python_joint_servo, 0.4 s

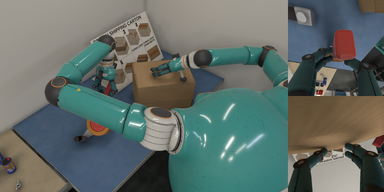R joints 77 41 -63 120 36 -61 -22, 485 74 1032, 61 58 -55, -60 78 16, 44, tips 0 -31 145, 12 30 147, -12 30 147. L joints 81 75 -66 102 97 -103 90, 418 338 994, -18 15 -97, -70 -72 2, 16, tips 0 18 145, 12 -15 147, -12 -14 145. Torso joints 481. Base. Camera -433 412 1786, 70 -20 -69, -28 -96 0
right.servo_j([1.345, 0.717, -1.094, 2.088, 0.623, -1.069, -0.384])
right.gripper.move(0.044)
right.move_thumb(0.000, -0.031, 0.145)
right.move_index(0.012, 0.030, 0.147)
right.move_middle(-0.012, 0.030, 0.147)
left.servo_j([1.421, 1.317, -1.152, 1.777, 1.687, -1.797, 1.579])
left.gripper.move(0.016)
left.move_thumb(0.000, 0.018, 0.145)
left.move_index(0.012, -0.015, 0.147)
left.move_middle(-0.012, -0.014, 0.145)
torso.move(0.481)
base.move(0.000, 0.000, 0.000)

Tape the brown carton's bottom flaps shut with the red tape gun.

right.servo_j([1.345, 0.711, -1.098, 2.078, 0.628, -1.069, -0.384])
right.gripper.move(0.046)
right.move_thumb(0.000, -0.032, 0.146)
right.move_index(0.012, 0.031, 0.147)
right.move_middle(-0.012, 0.031, 0.147)
left.servo_j([1.368, 1.172, -1.191, 1.676, 1.585, -1.714, 1.601])
left.gripper.move(0.001)
left.move_thumb(0.000, -0.008, 0.132)
left.move_index(0.012, 0.006, 0.138)
left.move_middle(-0.012, 0.004, 0.139)
